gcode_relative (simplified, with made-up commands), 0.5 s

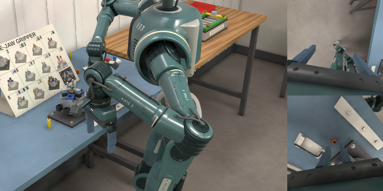R 306 -185 57, 0 0 -100, -33 94 0, 26. L 232 420 238, -1 -1 -100, 58 -82 0, 110. Base. Camera 128 1432 945, -2 -87 -48, -100 0 3

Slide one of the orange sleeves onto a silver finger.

T1 G91 G1 X-4.9 Y-2.9 Z-35.1
